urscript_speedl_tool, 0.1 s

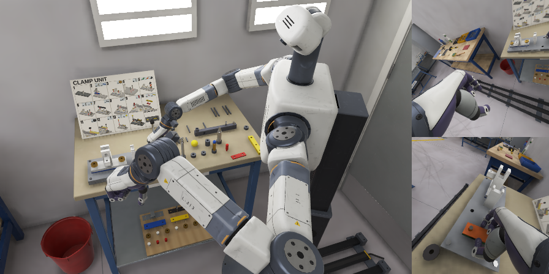R -209 981 1063, 12 96 -26, -95 4 -30, 16, tips 17 25 107, 18 67 107, 6 44 65, -10 42 58, -21 41 52. L -185 627 512, 0 100 0, 93 0 -38, 25, tips 15 -19 125, 15 -75 125, 7 -43 74, -10 -40 66, -22 -39 60. Base. Camera 1015, 1 63 77, 100 -2 0

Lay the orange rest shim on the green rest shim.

speedl(in_tool([-0.008, 0.001, 0.023, 0.00, 0.00, 0.00]), a=5) # right
rq_move(223) # right
set_thumb([0.000, 0.000, 0.000]) # right
set_index([0.000, 0.000, 0.000]) # right
set_middle([0.000, 0.000, 0.000]) # right
set_ring([0.000, 0.000, 0.000]) # right
set_little([0.000, 0.000, 0.000]) # right
speedl(in_tool([0.000, 0.000, 0.000, 0.00, 0.00, 0.00]), a=5) # left
rq_move(187) # left
set_thumb([0.000, 0.000, 0.000]) # left
set_index([0.000, 0.000, 0.000]) # left
set_middle([0.000, 0.000, 0.000]) # left
set_ring([0.000, 0.000, 0.000]) # left
set_little([0.000, 0.000, 0.000]) # left
set_base([0.000, 0.000, 0.00])
